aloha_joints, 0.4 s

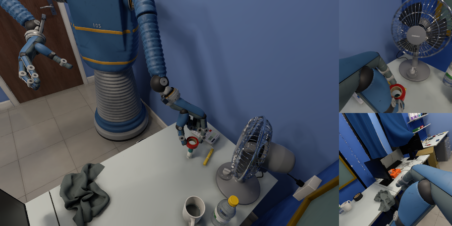R joints 126 27 32 129 -4 49 20, 659 -17 316, 28 78 -56, 95 -31 4, 154, tips 26 -17 196, 37 167 199, 7 168 200, -22 168 194. L joints 111 12 -15 70 117 33 -25, 815 711 140, 44 14 -89, 31 -95 0, 33, tips 27 -35 198, 27 -116 200, 11 -71 102, -19 -69 90. Torso joints 298. Camera 1355 623 817, -72 -4 -69, -12 99 6
[1.942, 0.217, -0.262, 1.228, 2.039, 0.573, -0.434, 0.21, 0.027, -0.035, 0.198, 0.027, -0.116, 0.200, 0.011, -0.071, 0.102, -0.019, -0.069, 0.090, 2.196, 0.470, 0.564, 2.259, -0.074, 0.852, 0.355, 1.00, 0.026, -0.017, 0.196, 0.037, 0.167, 0.199, 0.007, 0.168, 0.200, -0.022, 0.168, 0.194, 0.298]

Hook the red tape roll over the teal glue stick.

[1.881, 0.215, -0.265, 1.192, 2.020, 0.546, -0.388, 0.11, 0.027, -0.046, 0.197, 0.028, -0.106, 0.198, 0.011, -0.071, 0.102, -0.019, -0.069, 0.090, 2.195, 0.471, 0.564, 2.259, -0.076, 0.851, 0.355, 1.00, 0.026, -0.017, 0.196, 0.037, 0.167, 0.199, 0.007, 0.168, 0.200, -0.022, 0.168, 0.194, 0.298]
